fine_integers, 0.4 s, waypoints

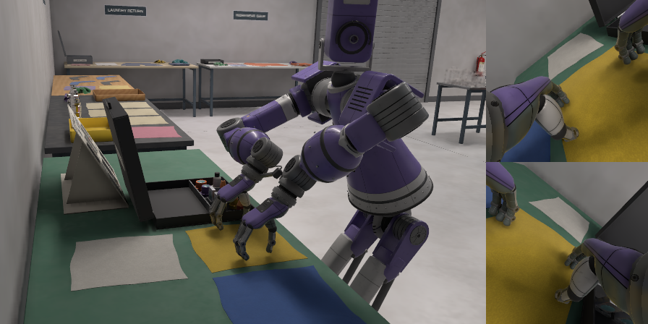R 443 62 23, 0 0 -100, 100 2 0, 55, tips 15 12 124, 21 81 125, 4 82 125, -13 82 122. L 439 237 25, 0 0 -100, -100 -2 0, 55, tips 15 -12 124, 21 -82 125, 4 -82 125, -12 -83 122. Base. Camera 854 1246 556, -33 -90 -27, -94 34 3
44273,6153,2332,-21965,-22419,-30,5487,1518,1173,12439,2094,8134,12537,399,8186,12519,-1252,8215,12195,43895,23678,2474,-22412,21994,25,5488,1462,-1208,12414,2101,-8194,12547,412,-8198,12535,-1244,-8267,12161,0,0,0

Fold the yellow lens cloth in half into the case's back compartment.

44282,6164,1941,-21959,-22415,-42,5532,1531,1141,12441,2091,8153,12538,395,8233,12543,-1255,8197,12193,43906,23678,1961,-22405,21985,-22,5475,1466,-1186,12415,2096,-8143,12560,407,-8229,12530,-1246,-8253,12160,9,2,-1
